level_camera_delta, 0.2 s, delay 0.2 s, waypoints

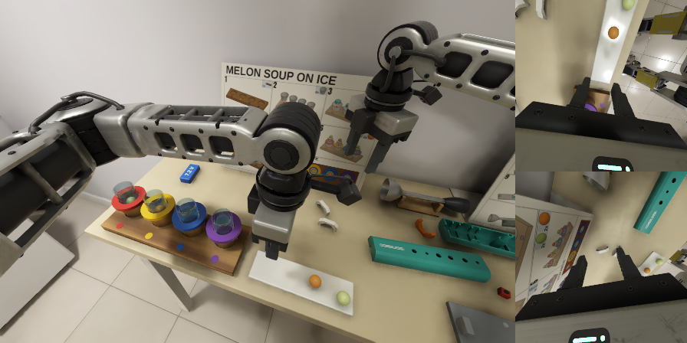R 222 275 348, 1 100 0, 35 0 -94, 54. L 32 328 185, 0 100 0, -33 0 -95, 39. Base. Head 10 42. Camera 438, 0 67 74, 100 0 0

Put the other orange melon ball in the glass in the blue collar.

R500500500500501501500 L567520471500501499500 B500500500
